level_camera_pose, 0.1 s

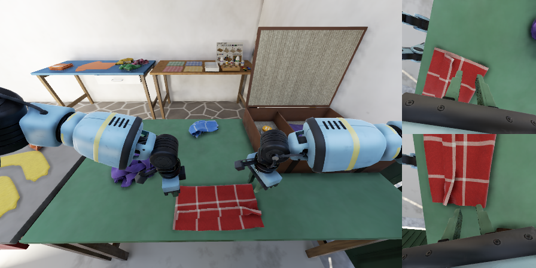R 200 476 253, 0 100 -1, -33 1 94, 29. L -95 479 237, 0 100 -1, -18 1 98, 27. Base. Head 0 41. Camera 1376, 0 66 75, 100 0 0
R550619313500600499467501594029 L476620309500600499482501598027 B500500500 E500500

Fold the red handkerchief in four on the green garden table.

R548624315499600499479501598024 L481625312500600499486501599024
